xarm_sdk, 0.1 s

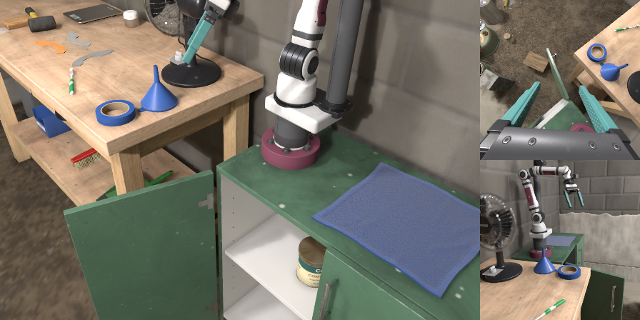R 293 -65 1182, 38 -35 -86, -70 -71 -2, 80. Camera 816 633 1540, -55 -57 -60, -73 69 1
arm.set_servo_cartesian([292.6, -64.7, 1182.4, -178.4, -30.8, -45.5])
arm.set_gripper_position(850)

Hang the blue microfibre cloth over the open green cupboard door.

arm.set_servo_cartesian([300.1, -61.8, 1179.3, -179.5, -31.9, -42.9])
